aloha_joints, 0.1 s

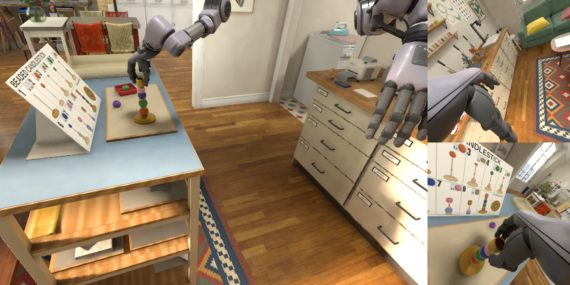R joints 12 -5 68 -42 -85 98, 457 -331 180, -1 0 -100, -3 -100 0, 36, tips 15 21 124, 23 73 125, 5 72 125, -12 41 59, -27 38 54. L joints 22 22 85 23 -70 -2, 593 425 333, 0 0 -100, -100 0 0, 96, tips 15 12 123, 26 -105 124, 5 -106 125, -16 -106 122, -40 -102 103. Torso joints 786. Base. Camera 1092 346 542, -72 -38 -58, -51 86 6
[0.385, 0.392, 1.477, 0.404, -1.225, -0.038, 1.00, 0.015, 0.012, 0.123, 0.026, -0.105, 0.124, 0.005, -0.106, 0.125, -0.016, -0.106, 0.122, -0.040, -0.102, 0.103, 0.206, -0.094, 1.195, -0.738, -1.482, 1.718, 0.37, 0.015, 0.021, 0.124, 0.023, 0.073, 0.125, 0.005, 0.072, 0.125, -0.012, 0.041, 0.059, -0.027, 0.038, 0.054, 0.786, 0.000, 0.000, 0.000]

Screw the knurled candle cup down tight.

[0.385, 0.391, 1.477, 0.403, -1.223, -0.038, 1.00, 0.015, 0.012, 0.123, 0.026, -0.105, 0.124, 0.005, -0.106, 0.125, -0.016, -0.106, 0.122, -0.040, -0.102, 0.103, 0.056, -0.067, 1.390, -0.683, -1.207, 1.278, 0.40, 0.015, 0.020, 0.124, 0.023, 0.073, 0.126, 0.005, 0.072, 0.125, -0.012, 0.040, 0.065, -0.027, 0.037, 0.059, 0.786, 0.000, 0.000, 0.000]
